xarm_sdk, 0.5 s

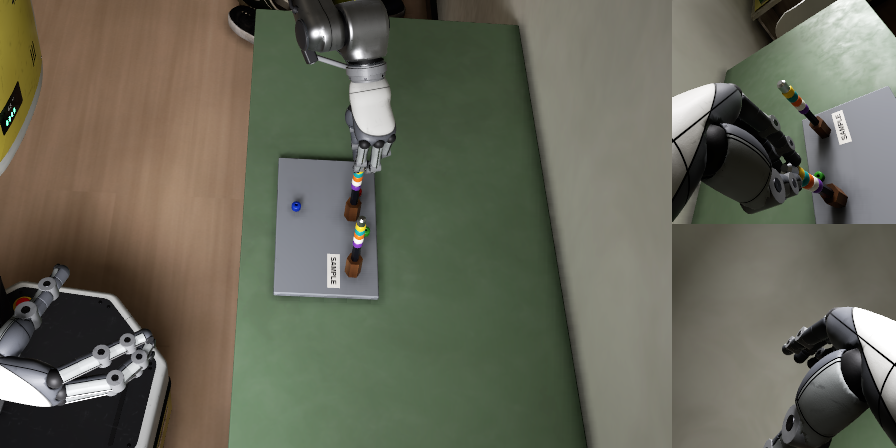R 362 -418 558, 54 84 7, 84 -54 -4, 104, tips 9 -10 133, 25 112 135, 7 113 135, -11 113 131. L 617 161 163, 1 1 -100, -40 92 1, 4, tips 17 -39 133, 25 -61 135, 7 -58 134, -11 -44 63. Base. Camera 586 -929 1444, 0 60 -80, 99 11 9
right.set_servo_cartesian([361.6, -418.4, 557.9, -27.6, -85.2, -95.4])
right.set_gripper_position(850)
right.move_thumb(8.8, -10.0, 133.1)
right.move_index(24.9, 112.2, 134.9)
right.move_middle(6.5, 112.7, 135.3)
right.move_ring(-11.4, 113.1, 131.3)
left.set_servo_cartesian([616.6, 160.5, 163.2, 179.5, 0.7, -156.6])
left.set_gripper_position(31)
left.move_thumb(16.8, -39.5, 133.5)
left.move_index(25.2, -60.8, 135.4)
left.move_middle(6.6, -58.2, 133.9)
left.move_ring(-10.7, -44.3, 63.3)
base.move(0.0, 0.0, 0.0)

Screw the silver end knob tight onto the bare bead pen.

right.set_servo_cartesian([362.2, -418.2, 557.8, -27.1, -85.3, -95.9])
left.set_servo_cartesian([618.9, 159.4, 164.8, 180.1, 0.2, -214.0])
left.set_gripper_position(0)
left.move_thumb(16.8, -52.6, 129.4)
left.move_index(23.8, -52.9, 133.0)
left.move_middle(6.6, -54.2, 132.9)
left.move_ring(-10.7, -47.0, 60.1)
base.move(0.0, -0.1, 0.0)
